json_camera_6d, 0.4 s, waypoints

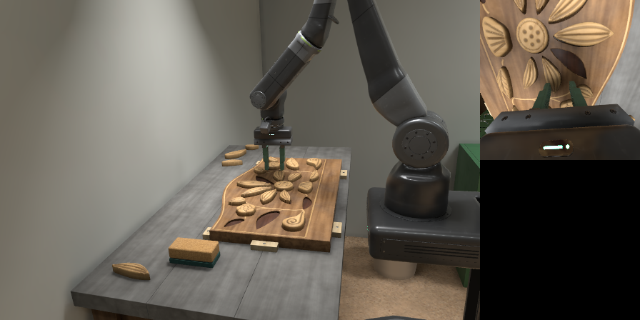R 107 18 1176, 7 95 32, -97 -1 25, 37. Base. Camera 1259, -7 -95 -32
{"arm": {"position": [0.107, 0.018, 1.176], "rotation": [-0.238, 0.324, -0.916, -0.969, -0.015, 0.247], "gripper": 0.037}, "base": [0.000, 0.000, 0.000]}

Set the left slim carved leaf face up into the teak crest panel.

{"arm": {"position": [0.047, -0.011, 1.257], "rotation": [-0.689, 0.280, -0.668, -0.721, -0.171, 0.672], "gripper": 0.037}, "base": [0.000, 0.000, 0.000]}
